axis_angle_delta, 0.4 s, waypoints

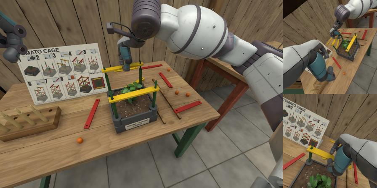R 687 -222 228, 7 16 -98, 97 -22 3, 9, tips 24 36 133, 26 75 136, 9 56 78. L 520 77 395, 0 0 -100, -71 70 0, 23, tips 24 -28 133, 25 -89 135, 9 -54 93. Base. Head -32 43. Camera 248 -44 493, 62 -39 -68, -53 -85 0

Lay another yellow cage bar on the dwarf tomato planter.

right position: -0.1 0.0 -2.2; gripper: 1.0; thumb: 0.0 -0.1 0.0; index: 0.0 0.1 0.0; middle: 0.0 0.0 0.0
left gripper: 2.4; index: 0.0 -0.1 0.0; middle: 0.0 0.0 0.0
base: 0.0 0.0 0.0
head: 0.1 0.0
